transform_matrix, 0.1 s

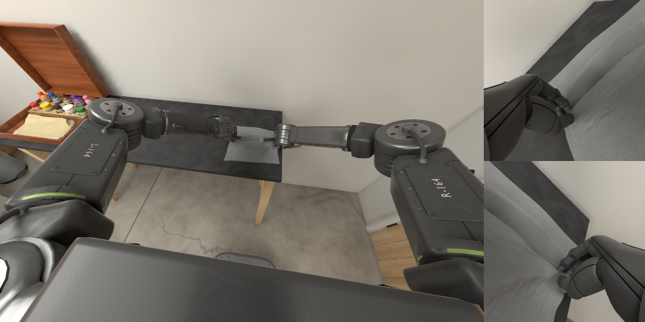R 628 -75 853, 3 0 -100, 100 -3 3, 0, tips 11 38 101, 18 48 104, 3 50 105, -11 45 102, -23 46 92. L 630 124 852, 3 0 -100, -100 3 -3, 0, tips 14 -37 102, 18 -48 105, 3 -47 105, -11 -42 102, -23 -44 92. Base. Head 8 55. Camera 125 10 1425, 56 8 -82, 14 -99 0
right matrix: 0.033 0.999 0.032 0.628 0.999 -0.034 0.002 -0.075 0.003 0.032 -0.999 0.853; gripper: 0.000; thumb: 0.011 0.038 0.101; index: 0.018 0.048 0.104; middle: 0.003 0.050 0.105; ring: -0.011 0.045 0.102; little: -0.023 0.046 0.092
left matrix: -0.034 -0.999 0.032 0.630 -0.999 0.034 -0.004 0.124 0.003 -0.032 -0.999 0.852; gripper: 0.000; thumb: 0.014 -0.037 0.102; index: 0.018 -0.048 0.105; middle: 0.003 -0.047 0.105; ring: -0.011 -0.042 0.102; little: -0.023 -0.044 0.092
base: 0.000 0.000 0.000
head: 0.141 0.961

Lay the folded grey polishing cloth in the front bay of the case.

right matrix: 0.035 0.999 0.027 0.628 0.999 -0.035 0.002 -0.076 0.003 0.027 -1.000 0.856; thumb: 0.016 0.055 0.093; index: 0.017 0.036 0.100; middle: 0.003 0.043 0.102; ring: -0.011 0.044 0.102
left matrix: -0.034 -0.999 0.028 0.629 -0.999 0.034 -0.001 0.125 0.000 -0.028 -1.000 0.855; thumb: 0.015 -0.055 0.093; index: 0.017 -0.033 0.099; middle: 0.003 -0.043 0.102
